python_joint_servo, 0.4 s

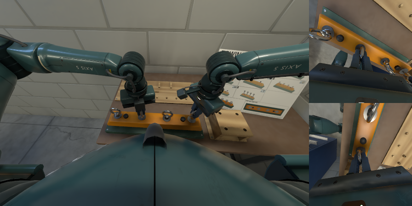R joints 112 48 -114 132 -84 75 -33, 327 -163 982, 0 0 -100, 92 40 0, 9. L joints 95 28 -96 120 -89 84 105, 341 56 975, 0 0 -100, 23 -97 0, 9. Torso joints 416. Base. Head 0 52. Camera 105 0 1337, 62 0 -79, 0 -100 0
right.servo_j([1.954, 0.831, -1.990, 2.302, -1.460, 1.305, -0.575])
right.gripper.move(0.009)
left.servo_j([1.655, 0.484, -1.683, 2.103, -1.545, 1.470, 1.841])
left.gripper.move(0.009)
torso.move(0.416)
base.move(0.000, 0.000, 0.000)
head.move(0.001, 0.907)

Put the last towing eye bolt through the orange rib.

right.servo_j([1.934, 0.829, -1.999, 2.300, -1.486, 1.294, -0.369])
right.gripper.move(0.000)
left.servo_j([1.635, 0.489, -1.663, 2.106, -1.555, 1.489, 0.922])
left.gripper.move(0.000)
head.move(0.003, 0.907)
